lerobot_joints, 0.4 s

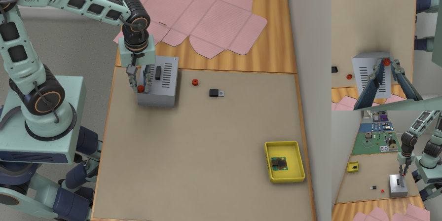R joints -39 -7 -13 137 -2 50 106, 284 117 92, 0 0 -100, -98 -19 0, 19. Torso joints 237. Base. Camera 417 -712 1176, -4 56 -82, 100 6 -1
{"j1.pos": -38.8, "j2.pos": -7.3, "j3.pos": -13.0, "j4.pos": 137.4, "j5.pos": -2.4, "j6.pos": 49.7, "j7.pos": 106.4, "grip.pos": 14, "t1.pos": 237.2, "forward.pos": 0.0, "left.pos": 0.0, "turn_left.pos": 0.0}

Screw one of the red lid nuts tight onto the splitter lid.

{"j1.pos": -41.3, "j2.pos": -7.5, "j3.pos": -15.5, "j4.pos": 137.4, "j5.pos": -2.7, "j6.pos": 49.6, "j7.pos": 69.9, "grip.pos": 22, "t1.pos": 237.2, "forward.pos": -0.1, "left.pos": 0.0, "turn_left.pos": 0.0}
